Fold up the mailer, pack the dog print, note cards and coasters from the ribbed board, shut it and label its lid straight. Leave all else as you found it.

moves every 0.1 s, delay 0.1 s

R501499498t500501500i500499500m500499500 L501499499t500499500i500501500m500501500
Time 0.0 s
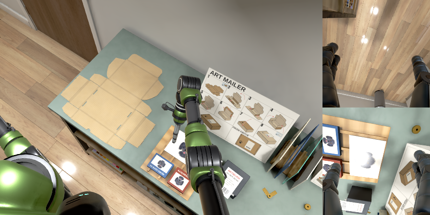C564 R520811380500600500534500594126t500425646i512574647m488574647e532730314 L327806361500600500466500406126t500575645i512426647m488426647e394749316

R504497501502503500500t500509500i500491500m500491500 L505498512504499502500t500491500i500509500m500509500
R510494507505507501500t500512500i500488500m500488500 L513496533510498505500t500488500i500512500m500512500
R515492512507510502500t500511500i500489500m500489500 L521493551515498507500t500489500i500511500m500511500
R519491515508512502500t500510499i500490499m500490499 L527491560518497507500t500489500i500511500m500511500
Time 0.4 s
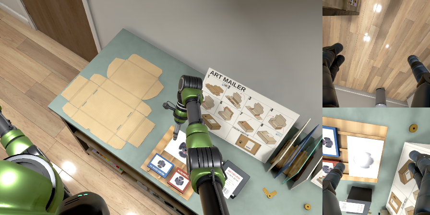C564 R523810382499600504540497592109t500436646i512562647m488562647e534732312 L330806370496600508467506406109t500564646i512438647m488438647e396749318

R520490516508513502500t500511500i500489500m500489500 L531489562520496506500t500489500i500511500m500511500
R521489516509513502500t500511500i500489500m500489500 L533488562521495505500t500489500i500511500m500511500
R520489515509513502500t500512500i500488500m500488500 L535487560521495503500t500489500i500511500m500511500
R521489514509513502500t500511500i500489500m500489500 L537485559520494502500t500489500i500511500m500511500
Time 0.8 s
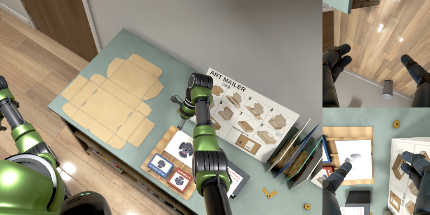C564 R528807388499599512551491585087t500447646i512551647m488551647e537733311 L338803389489596526470522407087t500553646i512449647m488449647e400750320

R521488513509513502500t500511500i500489500m500489500 L540484557520494501500t500489500i500511500m500511500
R522488513508513503500t500502500i500499500m500499500 L543483555520493500500t500489500i500511500m500511500
R523488512508513503500t500508499i500494499m500494499 L546482552520493498500t500496500i500503500m500503500
R524486512508513503500t500504500i500496500m500496500 L548481550520493496500t500487498i500511499m500511499
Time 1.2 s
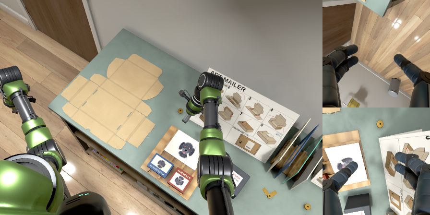C564 R535804393498598521563485576068t500457646i512542647m488542647e541737308 L351798408485588546476542412061t500540646i512461647m488461647e406750323

R524486511508514503500t500505500i500495500m500495500 L550480548520493495500t500496499i500503499m500503499
R523486510508514503500t500505500i500496500m500496500 L552480545519492494500t500487497i500511498m500511498
R523486509508513503500t500515497i500489498m500489498 L555480542518492493500t500503500i500498500m500498500
R524486509508513503500t500505500i500496500m500496500 L557480540517491491500t500504501
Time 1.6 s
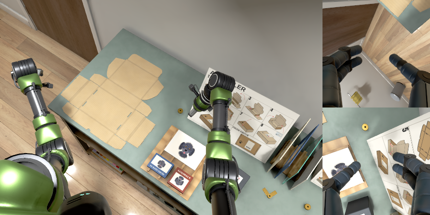C564 R542800397499595530575481564055t500464645i512536647m488536647e545739306 L367792425484577562486561422044t500530644i512469646m488469646e412751325

R525486508508513503500t500497500i500501500m500501500 L559479537517491489500
R525486507508513503500 L561479534517491488500
R525486506508514503500 L563479531516491487500
R525485505508514503500 L565480528515491485500t500501500
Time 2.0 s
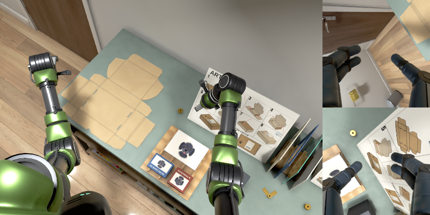C564 R550795401501593538584479550053t500465645i512534646m488534646e549741303 L386785438485566574502575434054t500536645i512465646m488465646e418751327

R526485504508514504500 L566480524513491484500
R526485504508513504500 L567481521512491482500
R526485503508513504500 L569482517511491481500
R526486502508513504500 L570483514510491480500
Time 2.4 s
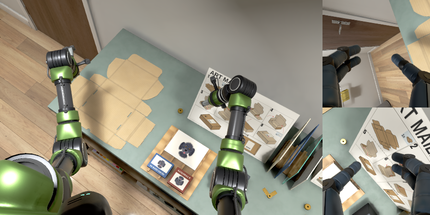C564 R558791403504589545591479535054t500464645i512535646m488535646e552744300 L407779447488557581522582447055t500537645i512465646m488465646e424752327

R526486501508513504500 L571485510508491479500
R526485500508513505500 L572485506506491478500
R526485499508513505500 L573487502504492477500
R526485498508513505500 L573488499503492477500
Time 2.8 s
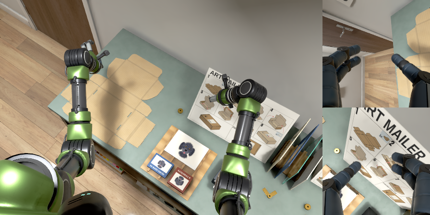C564 R567786404506585552596481519054t500464645i512535646m488535646e555746296 L430774451491552585546578458055t500537645i512465646m488465646e431753327

R526485497508513505500 L572489495502492476500
R526485496508513505500 L572490492500493476500
R526485495508513505500 L572492489498494476500
R526484494508512505500 L571493486497495476500
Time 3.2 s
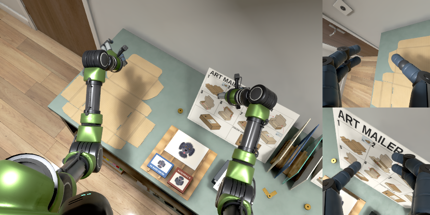C564 R575781404510581558599486503054t500464645i512535646m488535646e557749292 L454771450497552585569563464055t500537645i512465646m488465646e437754325

R525484494508512505500 L571493482495495476500
R525485492508512506500 L570494479494495476500
R524484492509512506500 L569495476492496476500
R524484490509512506500 L567495474491497476500
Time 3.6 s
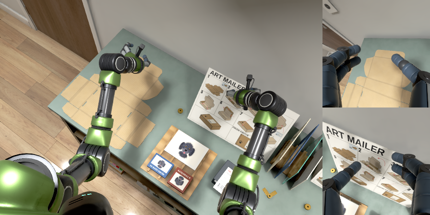C564 R584776402513576563599492489054t500464645i512535646m488535646e559751288 L477770444506557582585540466055t500537645i512465646m488465646e442755323

R524484489509512506500 L566495471490498476500
R524484488509512506500 L565495468488498477500
R524484487509512506500 L564495465487499478500
R523483486509512506500 L562495464486500479500
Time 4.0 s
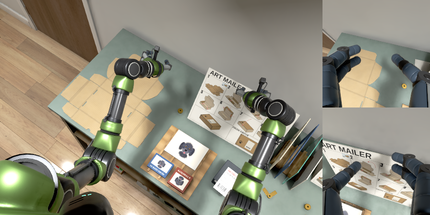C564 R592771399517571569597501475054t500464645i512535646m488535646e561754283 L500768435519563576593512466055t500537645i512465646m488465646e447756320

R518486488507509505500 L549496470489500483500
R511491492 L530497480
L513498491497500495500
L503499497499501498500
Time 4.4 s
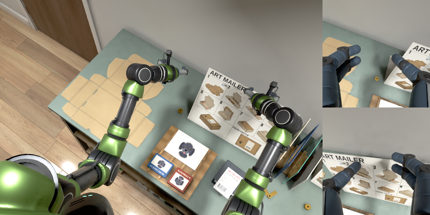C564 R598767396520567572594508467054t500464645i512535646m488535646e561756278 L515767426530567568594493466055t500537645i512465646m488465646e450757317

hold
hold
hold
hold
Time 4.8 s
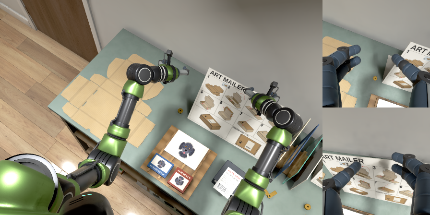C564 R598767396520567572594508466054t500464645i512535646m488535646e561756278 L515767426531567568594491466055t500537645i512465646m488465646e451757317

hold
R499498498 L499499498
L499498498
hold
hold
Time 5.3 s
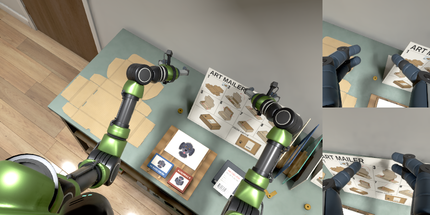C564 R598767396520567572594508466054t500464645i512535646m488535646e561756278 L515767426531567568594491466055t500537645i512465646m488465646e450757317

hold
hold
B499504499
B498510498
B496517496
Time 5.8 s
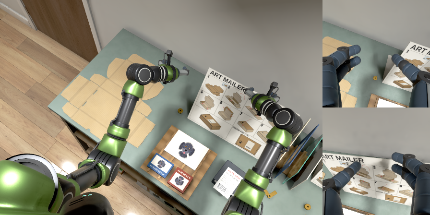C564 R598767396520567572594509466054t500464645i512535646m488535646e560756278 L515767426531567568593492465055t500537645i512465646m488465646e450757317

R496498500500501500500 B495524494
L495499499 B493531493
R496498499 B492536492
B491542490
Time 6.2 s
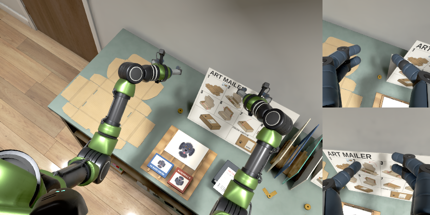C564 R587767395522567571593509463054t500464645i512535646m488535646e547756278 L505767427533567567593491464055t500537645i512465646m488465646e437757320

B490547489
B489552488
B488557487
B487561486
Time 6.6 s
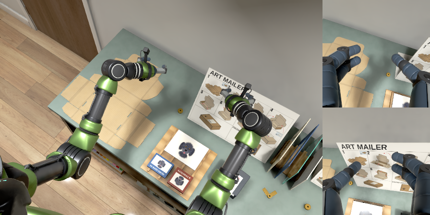C564 R570767394524567570591509460054t500464645i512535646m488535646e526756279 L490767429535567566591492460055t500537645i512465646m488465646e418757325

B486564485
B486567484
B486569484
R499499500 B485570484
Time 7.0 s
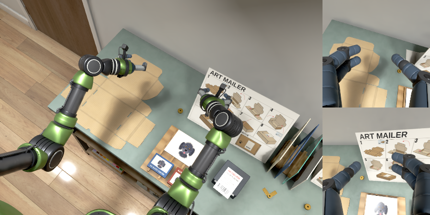C564 R548767394528567569589509456054t500464645i512535646m488535646e499756281 L469767433538567564589491456055t500537645i512465646m488465646e393757332

B485571484
B485571483
B485570483
B485569484
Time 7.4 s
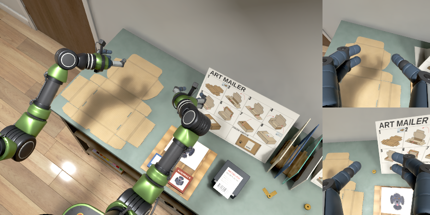C564 R527767395531567568587509452054t500464645i512535646m488535646e477756284 L450767437541567562587491452055t500537645i512465646m488465646e373757339

B486568485
B487565485
B487561485
B488558486
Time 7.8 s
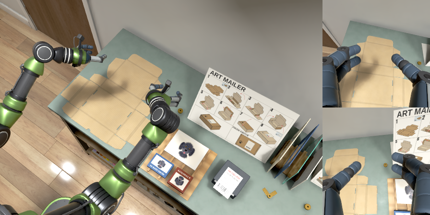C564 R505767397534567566585509448054t500464645i512535646m488535646e449756288 L430767443544567560585491448055t500537645i512465646m488465646e348757348

B489554488
B489549489
B490543490
B492538491
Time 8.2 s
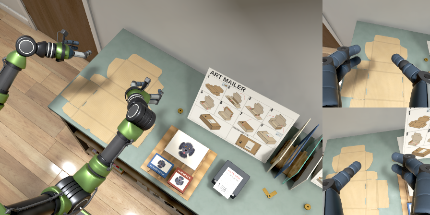C564 R486767400537567565583508444054t500464645i512535646m488535646e423756294 L413767449546567558583491445055t500537645i512465646m488465646e325757358

B493532492
B494526494
B496519496
B498512497
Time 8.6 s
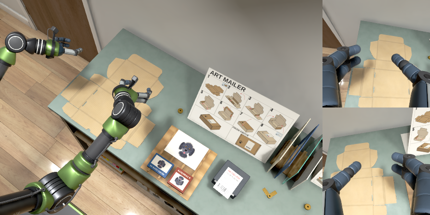C564 R478767401538567564582508443054t500464645i512535646m488535646e414756296 L406767452547567558582491443055t500537645i512465646m488465646e317757362

B499506498
hold
hold
hold
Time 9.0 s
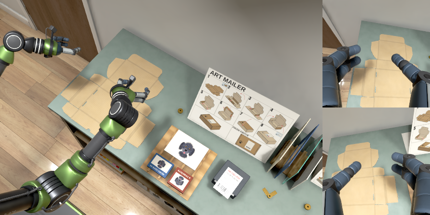C564 R477767402538567564581509443054t500464645i512535646m488535646e411756297 L405767452547567557581491443055t500537645i512465646m488465646e314757364

hold
hold
hold
R499501499 L499501499
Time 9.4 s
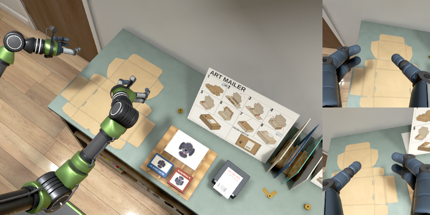C564 R477767401538567564581509443054t500464645i512535646m488535646e411756297 L405767452547567557582491443055t500537645i512465646m488465646e314757363

R500506499e501506501 L500506499e501506502
R500513499e501513501 L500513499e501513502
R499520499e501521502 L499520499e501521502
R499526500e501525501 L499526499e501525501
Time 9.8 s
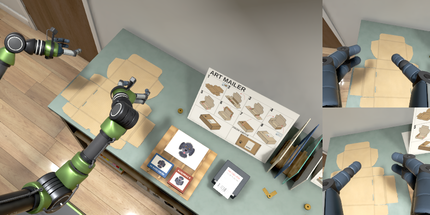C564 R477770401538567564581509443054t500464645i512535646m488535646e411758297 L405770452547567557582491443055t500537645i512465646m488465646e314758363

R499532500e500527500 L499532500e500527500
R499531499e500527500 L499531499e500527500
R499529499e500527501 L499529499e500527501
R499527499e501527501 L499527499e501527501
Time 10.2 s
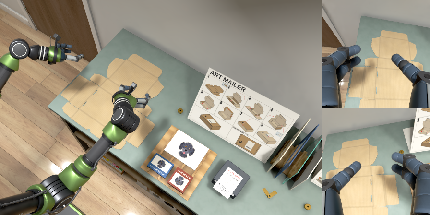C564 R477780401538567564581509443054t500464645i512535646m488535646e411766297 L405780452547567557582491443055t500537645i512465646m488465646e314767363

R499527499e501527501 L499527499e501527501
R499527499e501527501 L499527499e501527501
R499528499e501527501 L499528500e501527501
R499526499e501527501 L499526500e501527502
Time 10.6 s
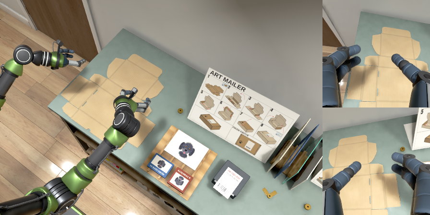C564 R477790401538567564581509443054t500464645i512535646m488535646e411778297 L405790452547567557582491443055t500537645i512465646m488465646e314778363

R499526499e501527501 L499526499e501527502
R499526499e501527502 L499526499e501527502
R499527499e501527501 L499528499e501527501
R499527499e501527501 L499527499e501527501
